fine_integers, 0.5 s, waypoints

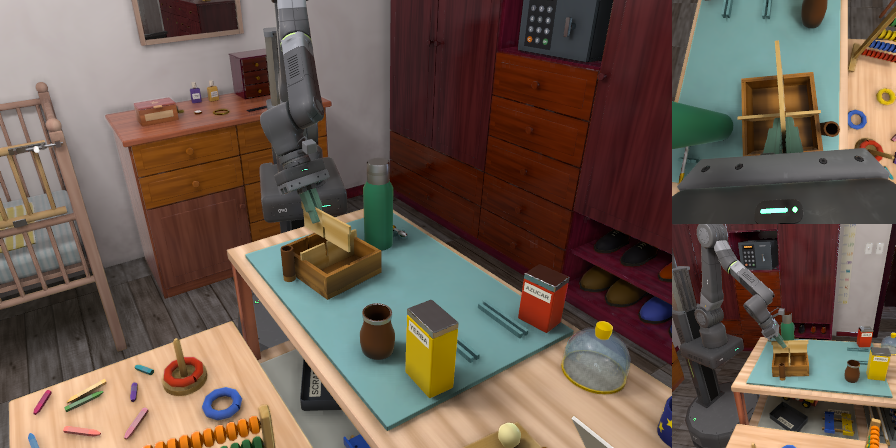R 555 -2 925, 45 26 -86, 50 -87 0, 5. Camera 1601 -97 1468, -87 11 -47, 15 99 -4
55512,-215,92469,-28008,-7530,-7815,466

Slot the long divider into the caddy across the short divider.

55491,-200,90409,-28036,-7532,-7684,0
